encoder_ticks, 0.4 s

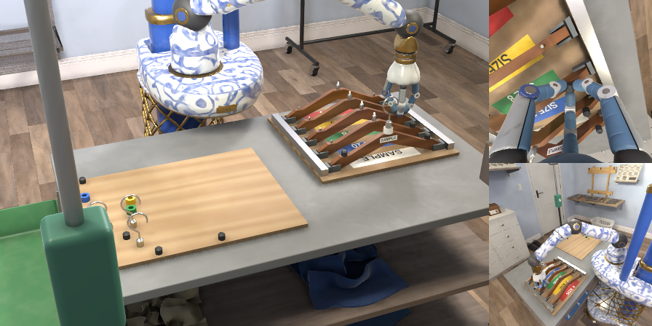R joints -40 61 32 67 -32 59 44, 380 498 67, -1 2 -100, 86 50 0, 12, tips 0 -15 146, 12 6 146, -12 6 146. Torso joints 479. Base. Camera 1868 -476 921, -82 28 -51, 33 94 -2
1592,2747,2413,2811,1689,2723,2546,12,0,-15,146,12,6,146,-12,6,146,479,0,0,2048

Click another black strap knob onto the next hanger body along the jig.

1591,2749,2412,2810,1689,2721,2546,18,0,-19,146,14,7,147,-15,8,147,479,0,0,2048
